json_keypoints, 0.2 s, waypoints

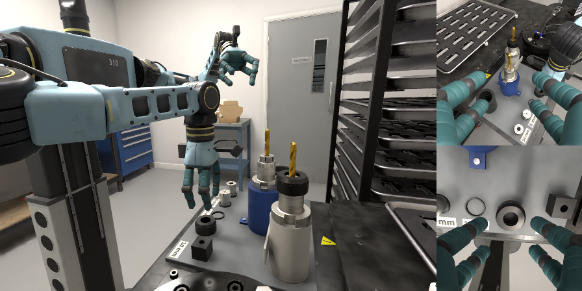R 429 -54 95, 0 0 -100, 11 -99 0, 45, tips 18 -31 131, 19 31 131, -19 31 131, -19 -31 131. L 468 149 367, 44 -70 -56, -85 -53 0, 49, tips 19 32 131, 19 -33 131, -19 -33 131, -19 32 131. Base. Camera 626 -464 325, -35 91 -24, 94 35 -4
{"right": {"points": [429.2, -54.1, 215.3, 425.5, -21.9, 95.2, 432.4, -87.0, 95.4], "thumb": [18.5, -30.9, 131.2], "index": [18.6, 30.8, 131.3], "middle": [-18.6, 31.2, 131.2], "ring": [-18.6, -30.9, 130.8]}, "left": {"points": [415.3, 233.2, 434.7, 439.0, 131.0, 367.1, 497.1, 167.8, 367.0], "thumb": [18.5, 32.1, 130.6], "index": [18.6, -32.8, 131.0], "middle": [-18.6, -32.7, 130.9], "ring": [-18.6, 32.5, 130.6]}, "base": [0.0, 0.0, 0.000]}

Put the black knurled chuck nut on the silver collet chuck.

{"right": {"points": [429.7, -55.4, 203.8, 426.0, -23.1, 83.7, 433.0, -88.2, 83.9], "index": [18.6, 31.0, 131.3], "middle": [-18.6, 31.3, 131.1], "ring": [-18.6, -31.0, 130.8]}, "left": {"points": [415.3, 233.0, 434.8, 439.1, 130.9, 367.1, 497.0, 167.5, 367.0], "thumb": [18.7, 32.7, 130.9], "middle": [-18.6, -33.1, 131.2], "ring": [-18.6, 32.5, 130.7]}, "base": [-0.1, 0.0, 0.000]}
